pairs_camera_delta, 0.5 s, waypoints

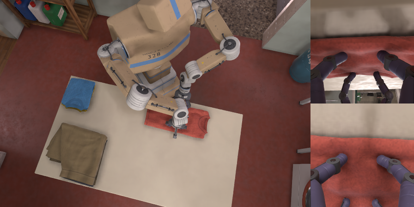R 119 136 1249, 0 27 96, -97 -22 6, 46, tips 0 -32 146, 0 31 147. L 143 33 1279, -13 73 67, 97 23 -6, 46, tips 0 32 146, 0 -31 146. Base. Camera 1263, 0 -27 -96

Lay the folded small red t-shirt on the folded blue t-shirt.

R: position x=-1 y=+2 z=+4 grip=+1 thumb thumb_x=+0 thumb_y=+0 thumb_z=+0 index index_x=+0 index_y=+0 index_z=+0 | L: position x=+0 y=+2 z=+3 rotation rx=+0.0 ry=+0.1 rz=+0.0 grip=+1 thumb thumb_x=+0 thumb_y=+0 thumb_z=+0 index index_x=+0 index_y=+0 index_z=+0 | base forward=+0 left=+0 turn_left=+0.0
